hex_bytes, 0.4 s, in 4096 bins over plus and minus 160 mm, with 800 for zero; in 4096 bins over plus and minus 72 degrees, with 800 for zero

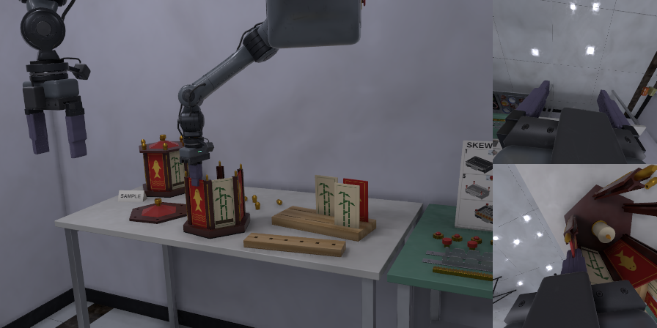R -191 444 1688, 0 100 0, 64 0 77, 3. L -348 166 920, 0 100 0, -84 0 54, 94. Base. Camera 628, -1 23 97, 100 5 0

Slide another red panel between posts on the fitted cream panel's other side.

8027F98008047FE7FFB91800800800800800800000800800800
